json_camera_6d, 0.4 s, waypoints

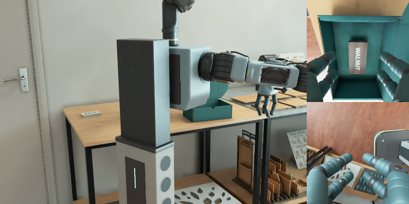R 495 46 1506, 2 97 23, -73 18 -66, 15, tips 19 -16 131, 19 16 131, -19 16 131, -19 -16 131. L 269 -33 1923, 3 97 24, -27 -22 94, 72, tips 18 44 131, 19 -44 131, -19 -44 131, -19 44 131. Base. Camera 545, -3 -97 -23
{"right": {"position": [0.495, 0.046, 1.506], "rotation": [0.686, 0.152, -0.711, -0.727, 0.177, -0.663], "gripper": 0.015, "thumb": [0.019, -0.016, 0.131], "index": [0.019, 0.016, 0.131], "middle": [-0.019, 0.016, 0.131], "ring": [-0.019, -0.016, 0.131]}, "left": {"position": [0.269, -0.033, 1.923], "rotation": [-0.962, 0.095, -0.255, -0.271, -0.225, 0.936], "gripper": 0.072, "thumb": [0.018, 0.044, 0.131], "index": [0.019, -0.044, 0.131], "middle": [-0.019, -0.044, 0.131], "ring": [-0.019, 0.044, 0.131]}, "base": [0.000, 0.000, 0.000]}

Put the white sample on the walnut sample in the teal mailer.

{"right": {"position": [0.493, 0.045, 1.507], "rotation": [0.686, 0.150, -0.712, -0.727, 0.178, -0.663], "gripper": 0.016, "thumb": [0.019, -0.016, 0.132], "index": [0.019, 0.016, 0.131], "middle": [-0.019, 0.017, 0.132], "ring": [-0.019, -0.016, 0.131]}, "left": {"position": [0.102, -0.020, 1.866], "rotation": [-0.963, 0.086, -0.257, -0.270, -0.215, 0.939], "gripper": 0.072, "thumb": [0.018, 0.044, 0.131], "index": [0.019, -0.044, 0.131], "middle": [-0.019, -0.044, 0.131], "ring": [-0.019, 0.044, 0.131]}, "base": [0.000, 0.000, 0.000]}
